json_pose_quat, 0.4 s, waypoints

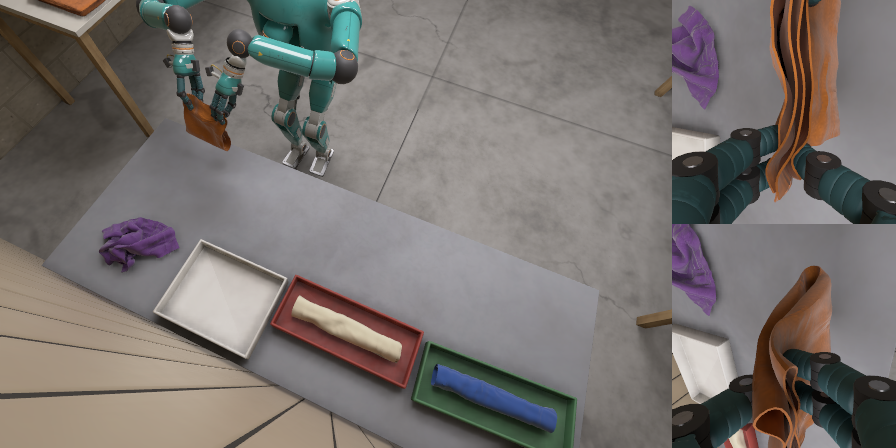R 621 -52 244, 52 22 -83, -85 1 -53, 0, tips 0 -9 147, 12 7 148, -12 8 148. L 625 59 242, 52 -20 -83, -85 1 -53, 0, tips 0 10 146, 12 -5 148, -12 -5 148. Base. Camera 1173 694 1116, -39 -16 -91, -42 91 2
{"right": {"position": [0.621, -0.052, 0.244], "rotation": [0.269, -0.695, 0.656, -0.120], "gripper": 0.000, "thumb": [0.000, -0.009, 0.147], "index": [0.012, 0.007, 0.148], "middle": [-0.012, 0.008, 0.148]}, "left": {"position": [0.625, 0.059, 0.242], "rotation": [0.127, -0.652, 0.700, -0.261], "gripper": 0.000, "thumb": [0.000, 0.010, 0.146], "index": [0.012, -0.005, 0.148], "middle": [-0.012, -0.005, 0.148]}, "base": [0.000, 0.000, 0.000]}

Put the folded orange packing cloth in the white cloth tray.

{"right": {"position": [0.622, -0.052, 0.243], "rotation": [0.268, -0.695, 0.656, -0.120], "thumb": [0.000, 0.005, 0.140], "index": [0.012, -0.004, 0.143], "middle": [-0.012, -0.003, 0.143]}, "left": {"position": [0.626, 0.060, 0.241], "rotation": [0.127, -0.653, 0.700, -0.261], "thumb": [0.000, -0.003, 0.140], "index": [0.012, 0.006, 0.143], "middle": [-0.012, 0.006, 0.142]}, "base": [0.037, 0.029, 0.000]}
